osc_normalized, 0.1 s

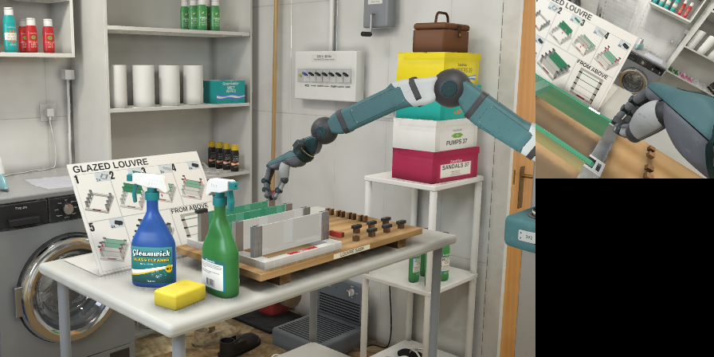R 385 -677 158, 32 -4 -95, 3 -100 5, 9, tips 15 35 124, 22 59 125, 4 58 125. Base. Camera 1705 646 520, -69 -70 -17, -71 70 1

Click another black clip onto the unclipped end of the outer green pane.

[0.000, 0.000, -0.019, 0.000, 0.000, 0.000, 1.00, 0.000, 0.019, -0.006, 0.000, -0.013, -0.006, 0.000, -0.006, 0.000, 0.000, 0.000, 0.000]
